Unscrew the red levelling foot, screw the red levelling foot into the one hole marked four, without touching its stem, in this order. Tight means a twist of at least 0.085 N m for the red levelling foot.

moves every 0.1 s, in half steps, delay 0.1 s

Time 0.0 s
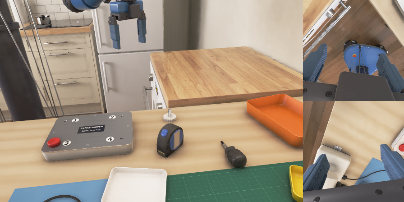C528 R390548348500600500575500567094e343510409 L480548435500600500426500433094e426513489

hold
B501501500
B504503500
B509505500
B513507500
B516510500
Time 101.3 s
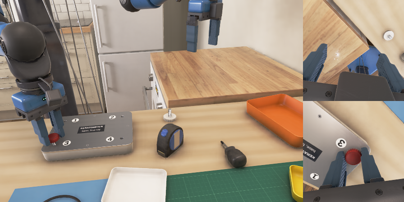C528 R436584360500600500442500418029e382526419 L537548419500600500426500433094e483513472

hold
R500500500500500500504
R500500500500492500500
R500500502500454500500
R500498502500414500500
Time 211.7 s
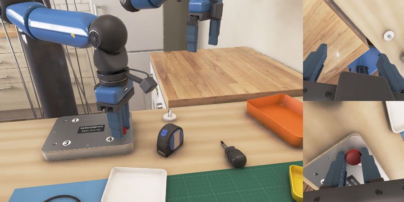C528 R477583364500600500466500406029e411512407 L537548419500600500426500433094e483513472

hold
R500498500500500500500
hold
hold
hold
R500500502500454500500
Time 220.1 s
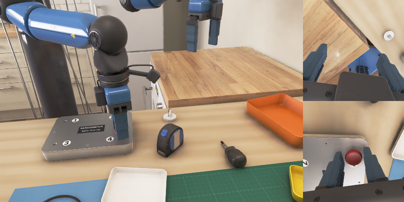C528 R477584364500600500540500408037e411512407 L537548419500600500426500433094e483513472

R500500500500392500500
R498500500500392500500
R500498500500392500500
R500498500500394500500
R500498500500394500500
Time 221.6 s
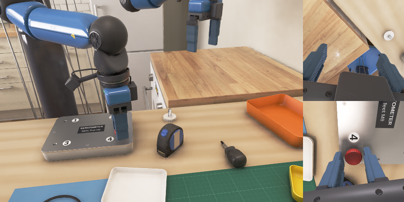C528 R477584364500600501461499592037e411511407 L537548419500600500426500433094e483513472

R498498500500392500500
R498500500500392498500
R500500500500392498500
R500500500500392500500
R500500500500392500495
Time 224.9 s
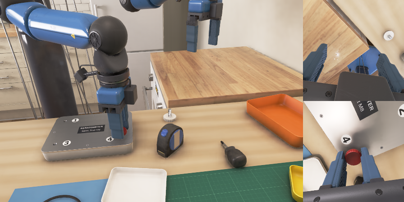C528 R477584364500600500530500595029e411512407 L537548419500600500426500433094e483513472

R500500500500608500500
R500500500500608500500
R500500500500608500500
R500500500500608500500
R500500500500608500500
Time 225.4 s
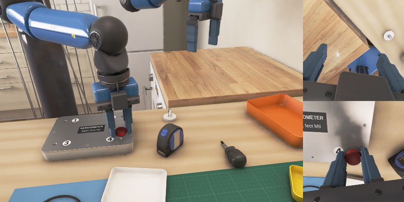C528 R477584364500600500598500522029e411511407 L537548419500600500426500433094e483513472

R500500500500608500500
R500500500500608500500
R500500500500608500500
R500500500500606500500
R500500500500608500500
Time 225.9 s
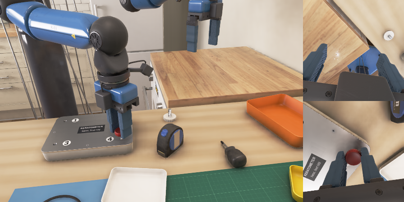C528 R477584364500600500568501427029e411511407 L537548419500600500426500433094e483513472

R500500500500608500500
R500500500500608500500
R500500500500608500500
R500500500500582500510
R500500500500538500508
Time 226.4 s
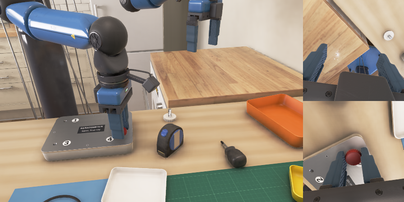C528 R477584364500600501473501404029e411511406 L537548419500600500426500433094e483513472

hold
hold
hold
hold
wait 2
R498498502500454500500
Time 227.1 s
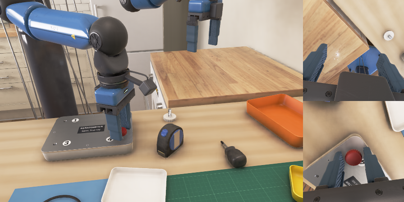C528 R477584364500600501464501407037e411511406 L537548419500600500426500433094e483513472

R498498500500408500500
R500500500500394500500
R500500500500392500500
R500500500500392500500
R500500500500392500500
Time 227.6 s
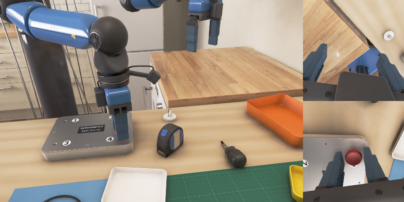C528 R477584364500600500539500408037e411511407 L537548419500600500426500433094e483513472

R500498500500392500500
R498498500500392500500
R498500502500392500500
R500500500500392500500
R500500500500392500500
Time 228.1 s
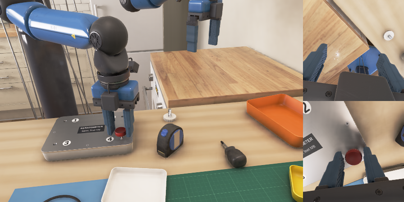C528 R477584364500600500599500488037e411511407 L537548419500600500426500433094e483513472

R500500500500394500500
R500500500500392500500
R500498500500392500500
R500498500500392500500
R498500500500392500500
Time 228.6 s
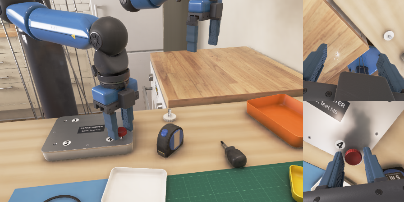C528 R477584364500600500560500580037e411511407 L537548419500600500426500433094e483513472

R498500500500394500500
R500500500500394500500
R500498500500392500500
R500498500500392500500
R500500502500392500500
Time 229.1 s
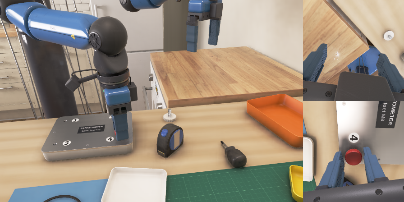C528 R477584364500600500461500592037e411512407 L537548419500600500426500433094e483513472

R500500502500392500500
R500498500500392500500
R500498500500392500500
R498500500500392500500
R498500500500392500495
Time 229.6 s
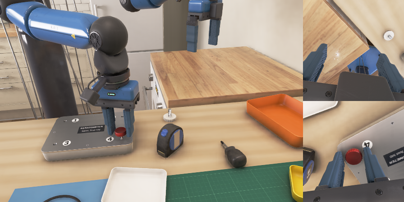C528 R477584364500600501401500513037e411511406 L537548419500600500426500433094e483513472

R500500500500392500500
R500500500500400498495
R500498500500438498495
R500498500500480500495
hold
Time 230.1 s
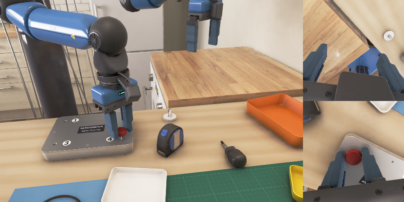C528 R477584364500600500428500431032e411512407 L537548419500600500426500433094e483513472

R500500500500502500495
R500500502500500500495
hold
R500500500500500500495
hold
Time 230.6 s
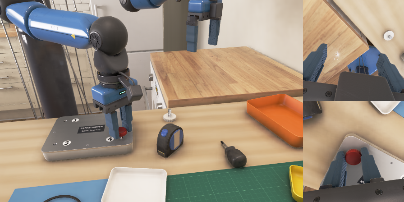C528 R477584364500600500429500430029e411511407 L537548418500600500426500433094e483513472

R500500500500502500504
hold
hold
R500500502500546500500
R500500502500592500500
R500500502500606500500
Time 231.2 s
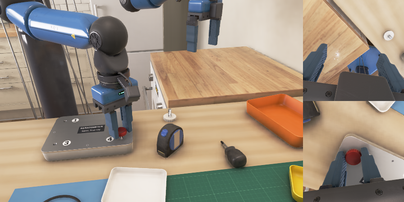C528 R477584364500600500419500442029e411511407 L537548419500600500426500433094e483513472

R500500502500608500500
R500500502500608500500
R500500502500608500500
R500500502500608500500
R500500502500606500500
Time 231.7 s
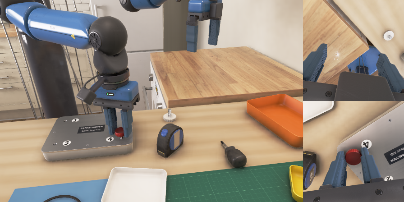C528 R477584364500600500409500541029e411512407 L537548418500600500426500433094e483513472

R500500502500606500500
R500500502500608500500
R500500502500608500500
R500500500500608500500
R500500500500608500500
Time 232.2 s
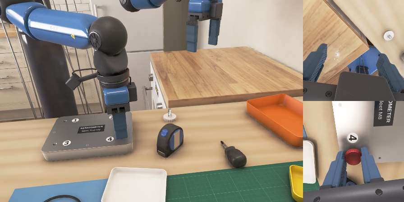C528 R477584364500600500488500599029e411512407 L537548418500600500426500433094e483513472

R500500500500608500500
R500500500500608500500
R500500500500608500500
R500500500500608500500
R500500500500608500500
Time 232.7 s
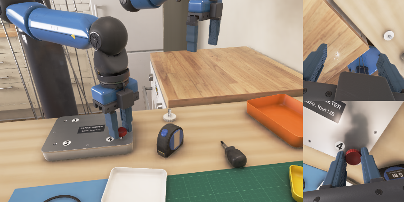C528 R477584364500600500580500560029e411512407 L537548419500600500426500433094e483513472

R500500500500608500500
R500500500500608500500
R500500500500608500500
R500500500500608500500
R500500500500608500500
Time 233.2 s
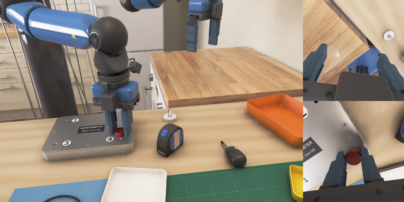C528 R477584364500600500592500460029e411511407 L537548419500600500426500433094e483513472

R500500500500608500500
R500500500500608500500
R500500500500608500500
R500500500500608500500
R500500500500600500510
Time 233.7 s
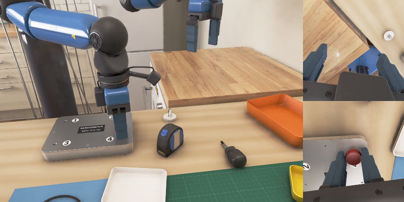C528 R477584364500600500512500401029e411511407 L537548419500600500426500433094e483513472

R500500500500560500508
R500500500500520500500
hold
hold
hold
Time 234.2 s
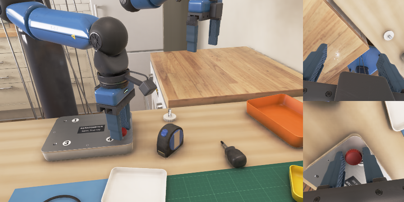C528 R477584364500600500464500407038e411511406 L537548419500600500426500433094e483513472

hold
hold
R498500502500454500500
R498500502500408500500
R500500500500394500500
R500500500500392500500
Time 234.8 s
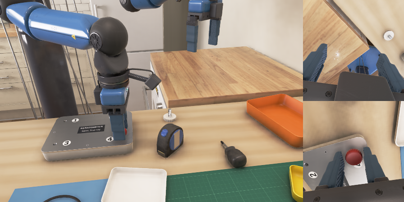C528 R477584364500600500509500400037e411511407 L537548419500600500426500433094e483513472

R500500500500392500500
R500500500500392500500
R500498500500392500500
R498498500500392500500
R498500500500392500500
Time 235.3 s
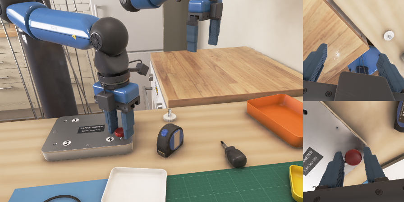C528 R477584364500600500591500458037e411511407 L537548419500600500426500433094e483513472

R500500500500392500500
R500498500500392500500
R500498500500392500500
R500500500500392500500
R500500500500394500500
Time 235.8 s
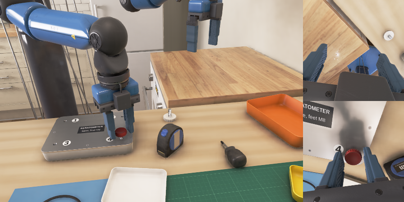C528 R477584364500600500582500558037e411512407 L537548419500600500426500433094e483513472

R500500500500394500500
R498500500500392500500
R498498500500392500500
R500498502500392500500
R500500500500392500500
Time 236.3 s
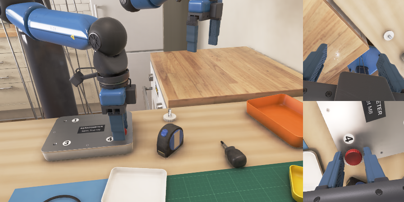C528 R477584364500600500492500600037e411512407 L537548419500600500426500433094e483513472

R500500500498392500500
R500498500498392500500
R500500502500392500500
R500500500500392500500
R498500500500392500500
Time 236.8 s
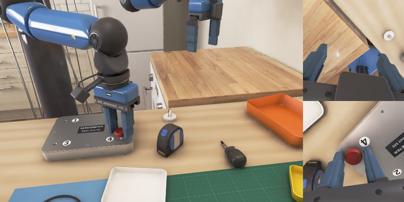C528 R477585364500600500409500542037e411511407 L537548419500600500426500433094e483513472

R498498500500394500500
R500498500500394500495
R500500500500392500500
R500500500500398500495
R500500500500438500500
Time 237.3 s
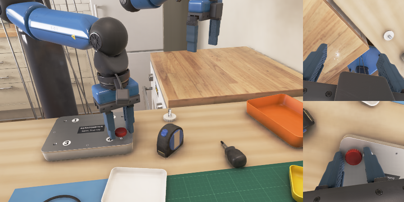C528 R477584364500600500417500444037e411511407 L537548419500600500426500433094e483513472

R500498500500480500500
R500498500500498500495
hold
R500500500500500500495
hold
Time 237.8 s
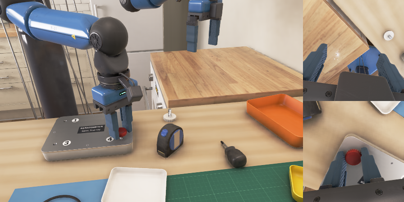C528 R477584364500600500429500430029e411511406 L537548419500600500426500433094e483513472

R500500502500500500495
hold
R500500500500500500504
R500500500500508500500
R500500500500548500500
R500500500500588500500
R500500502500604500500
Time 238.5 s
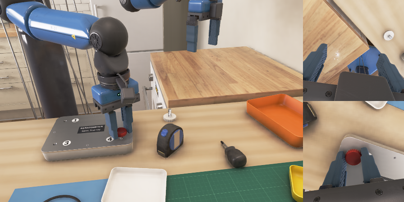C528 R477584364500600500413500450029e411511406 L537548419500600500426500433094e483513472

R500500502500608500500
R500500502500608500500
R500500502500608500500
R500500502500608500500
R500500502500608500500
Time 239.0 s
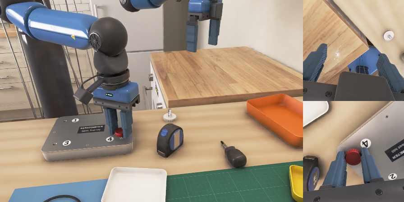C528 R477584364500600500413500550029e411511407 L537548418500600500426500433094e483513472

R500500502500606500500
R500500500500606500500
R500500500500608500500
R500500500500608500500
R500500502500608500500
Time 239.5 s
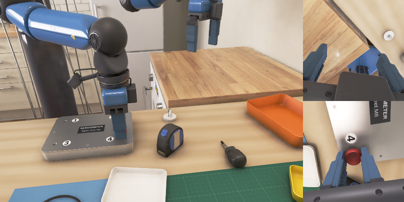C528 R477584364500600500499500600029e411511407 L537548419500600500426500433094e483513472

R500500500500608500500
R500500500500608500500
R500500500500608500500
R500500500500608500500
R500500500500608500500
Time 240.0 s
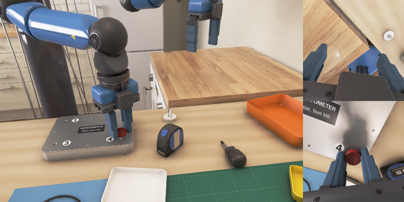C528 R477584364500600500586500551029e411511407 L537548419500600500426500433094e483513472

R500500500500608500500
R500500500500608500500
R500500500500608500500
R500500500500608500500
R500500500500608500500
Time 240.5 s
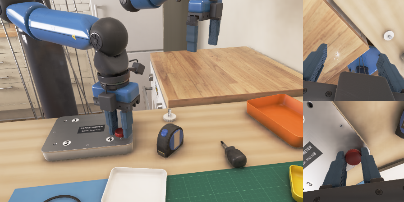C528 R477585364500600500587500451029e411511407 L537548419500600500426500433094e483513472

R500500500500608500500
R500500500500608500500
R500500500500608500500
R500500500500608500500
R500500500500600500510
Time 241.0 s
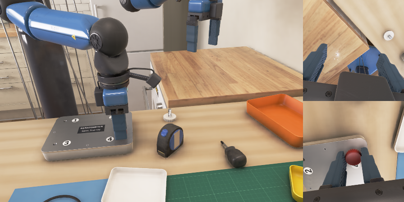C528 R477585364500600500501500400029e411511406 L537548419500600500426500433094e483513472

R500500500500562500508
hold
hold
hold
hold
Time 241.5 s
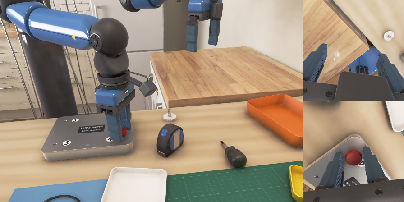C528 R477585364500600500464500407037e411511406 L537548419500600500426500433094e483513472

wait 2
R498500500500454500500
R498500500500408500500
R500500500500394500500
R500500502500392500500
R500498502500392500500
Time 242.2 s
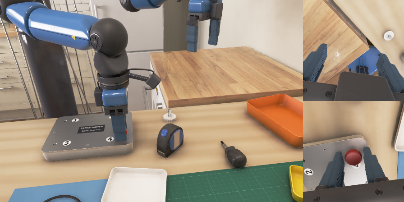C528 R477585364500600500519500402037e411511406 L537548419500600500426500433094e483513472

R500498500500392500500
R500500500500392500500
R498500500500392500500
R498500500500392500500
R500500500500394500500
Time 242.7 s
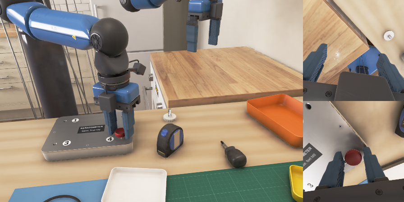C528 R477585364500600500595500468037e411511407 L537548419500600500426500433094e483513472

R500500500500392500500
R500498500500392500500
R500498500500392500500
R500500500500392500500
R498500500500392500500
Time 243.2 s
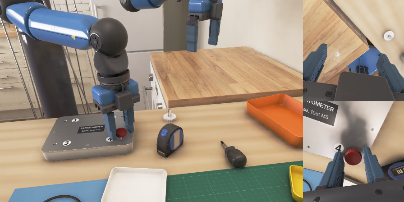C528 R477585364500600500575500566037e411511407 L537548419500600500426500433094e483513472

R498498500500392500500
R500500500500392502500
R500500500500392500500
R500498502500392500500
R500500500500394500500
